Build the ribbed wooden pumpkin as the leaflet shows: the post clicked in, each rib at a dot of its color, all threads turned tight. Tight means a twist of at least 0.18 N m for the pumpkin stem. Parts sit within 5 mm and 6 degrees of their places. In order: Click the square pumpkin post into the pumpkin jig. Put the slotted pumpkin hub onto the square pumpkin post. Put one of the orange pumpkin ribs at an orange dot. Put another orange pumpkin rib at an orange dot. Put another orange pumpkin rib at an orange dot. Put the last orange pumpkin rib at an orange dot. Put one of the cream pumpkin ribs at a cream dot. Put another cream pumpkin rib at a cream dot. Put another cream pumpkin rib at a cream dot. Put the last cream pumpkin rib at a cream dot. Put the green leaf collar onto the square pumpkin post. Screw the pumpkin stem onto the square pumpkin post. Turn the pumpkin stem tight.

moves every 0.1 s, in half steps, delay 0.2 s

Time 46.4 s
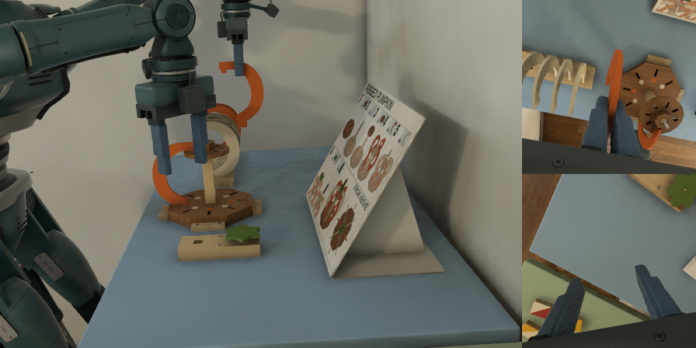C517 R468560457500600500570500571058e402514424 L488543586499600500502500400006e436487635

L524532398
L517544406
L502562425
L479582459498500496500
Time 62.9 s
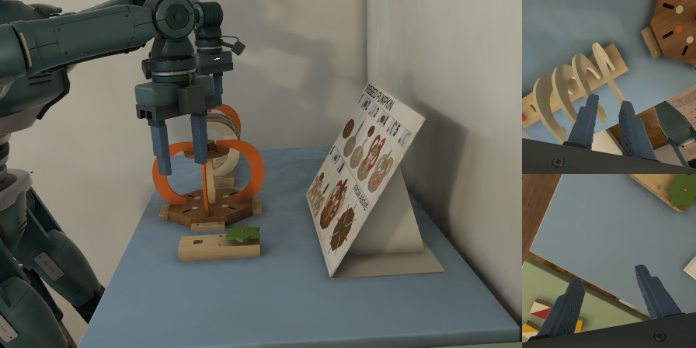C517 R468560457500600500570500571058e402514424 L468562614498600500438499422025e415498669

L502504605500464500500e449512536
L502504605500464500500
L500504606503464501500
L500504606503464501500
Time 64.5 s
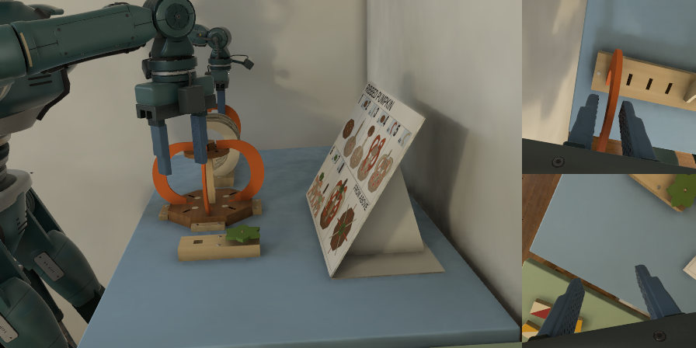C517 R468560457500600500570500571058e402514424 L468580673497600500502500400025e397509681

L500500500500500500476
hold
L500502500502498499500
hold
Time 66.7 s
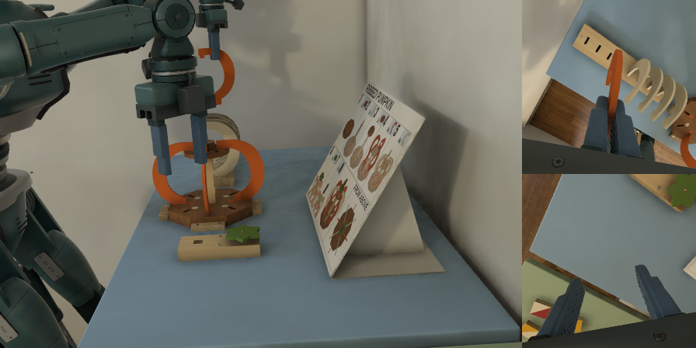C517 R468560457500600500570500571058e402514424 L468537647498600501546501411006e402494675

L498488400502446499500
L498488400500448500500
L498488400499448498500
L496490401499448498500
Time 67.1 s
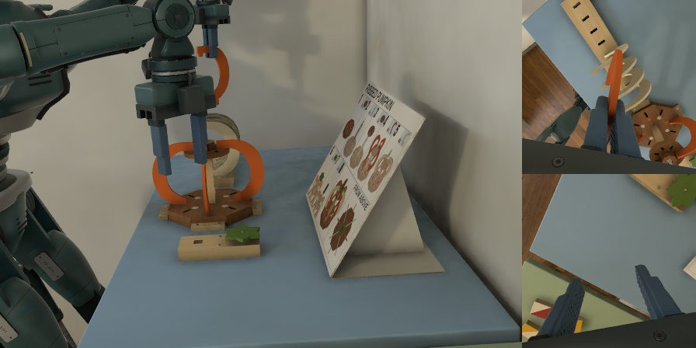C517 R468560457500600500570500571058e402514424 L468534626499600501576501435006e409486668

L496490401499448498500e533460447
L498498400499448498500
L498508400499448498500
L497532407500454500500
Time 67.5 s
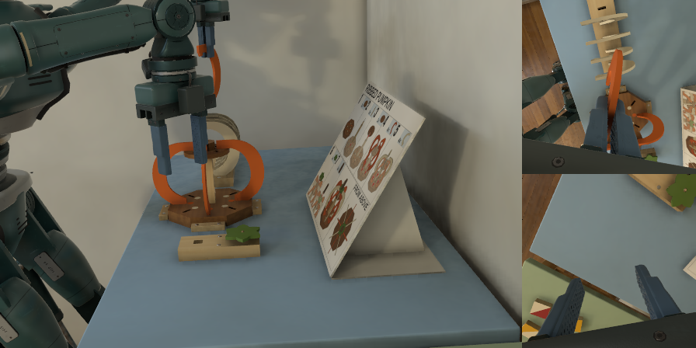C517 R468560457500600500570500571058e402513424 L467532605500600500595500468006e416479657

L498554418500462500500
L499580437499474498500
L499600460499486498500
L500610473e533530476
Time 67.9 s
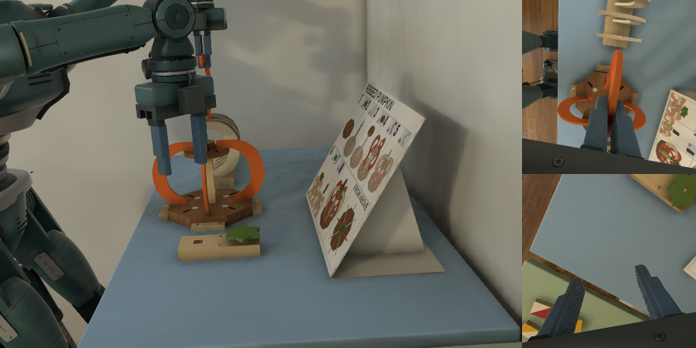C517 R468560457500600500570500571058e402513424 L467540586500600501600500498006e425477646

L500610473
L499592462
L499572455
L500550466
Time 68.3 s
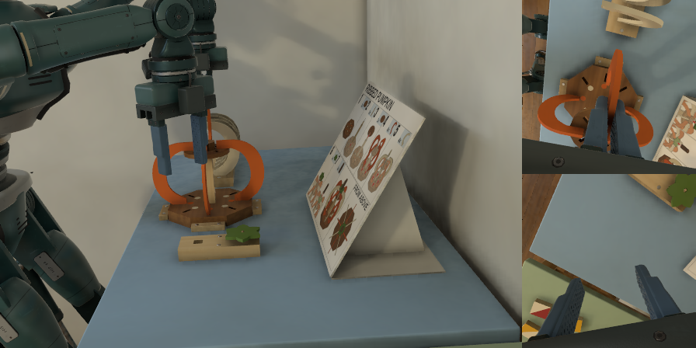C517 R468560457500600500570500571058e402514424 L467563579500600500600500502006e433484639

L501536484
L499520498
hold
hold
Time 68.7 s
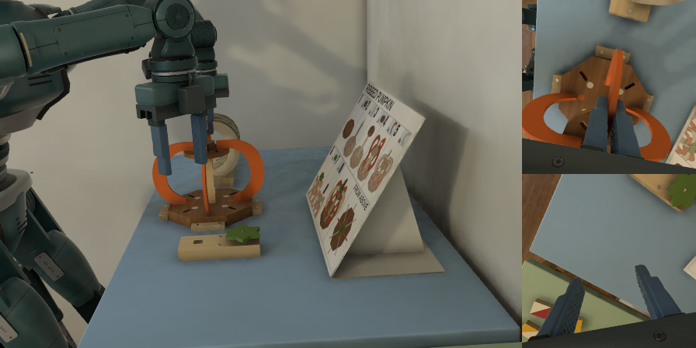C517 R468560457500600500570500571058e402514424 L467572573500600500600499502006e436488635

L500500500
hold
L502504499
L503508496498500501500
L501510497
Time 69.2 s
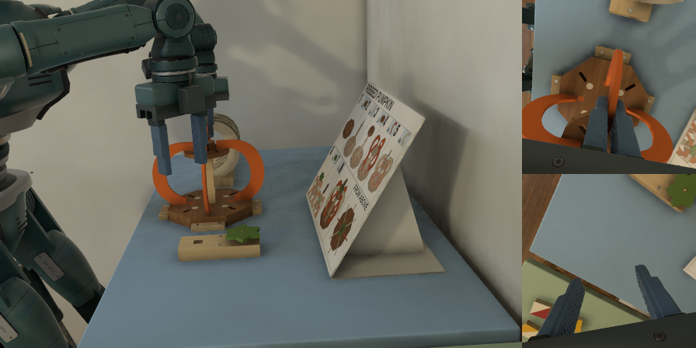C517 R468560457500600500570500571058e402514424 L467573573501600500600499502006e436488635

L500510500
L500512500
L500512500
L500512500
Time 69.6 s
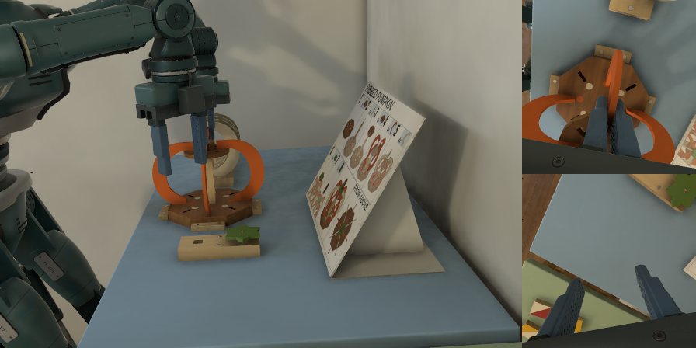C517 R468560457500600500570500571058e402514424 L467576573500600499600500502006e437490634

L500510500
L500510500
L500512500
L500512500
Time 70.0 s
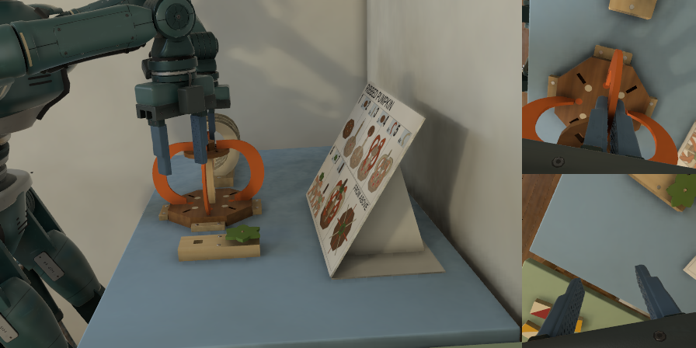C517 R468560457500600500570500571058e402514424 L467578573500600499600500502006e438491634

L500510500
L500506500
hold
L500504500500500500500
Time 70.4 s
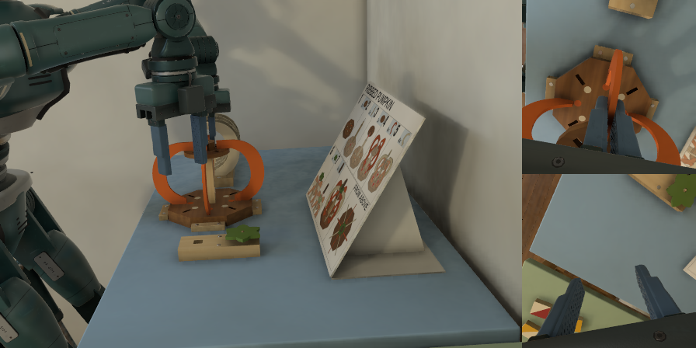C517 R468560457500600500570500571058e402514424 L467580573500600499600500502006e438492634

hold
L500500500
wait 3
L500500500500500500519
hold
hold
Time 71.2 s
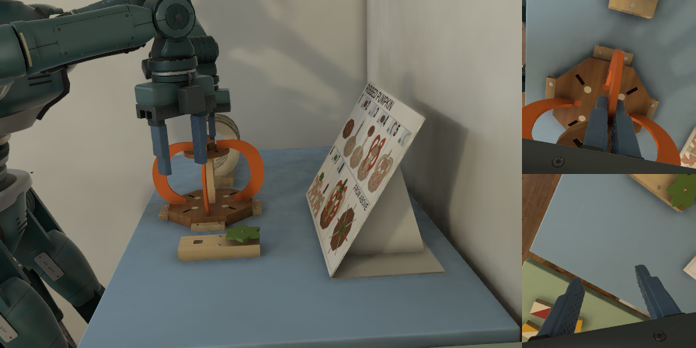C517 R468560457500600500570500571058e402514424 L467580573500600499600500502006e438492634

hold
hold
L500492500
L500476500
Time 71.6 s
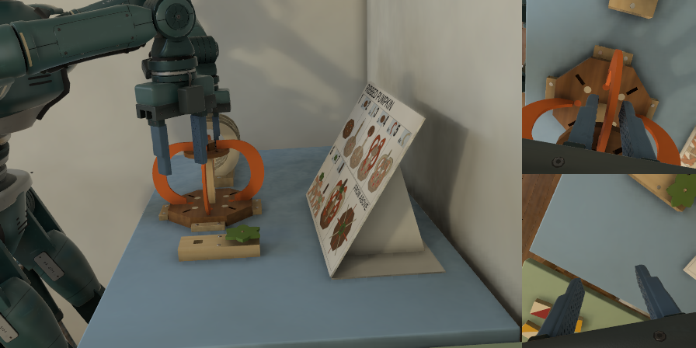C517 R468560457500600500570500571058e402514424 L467580573500600499600500502025e438492634

L501456506500510500500
L501436520500526500500
L502442535500546500500
L505464549501564502500
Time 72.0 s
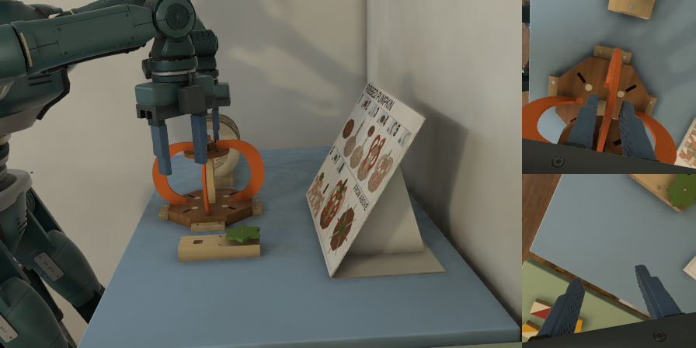C517 R468560457500600500570500571058e402514424 L467573574500600499600500497025e435488637

L505484558501576502500
L505492558499580503500
L503496559499580503500
L504498561499580503500
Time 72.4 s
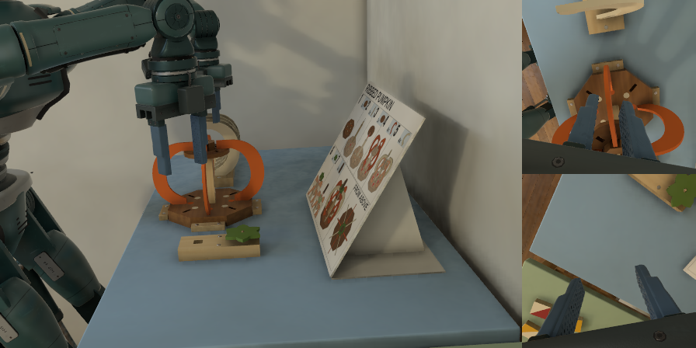C517 R468560457500600500570500571058e402514424 L468566584500600499587500451025e431490648

L504498561498582501500e475512542
L503498559498580501500
L503508557498578501500
L502526553498572501500
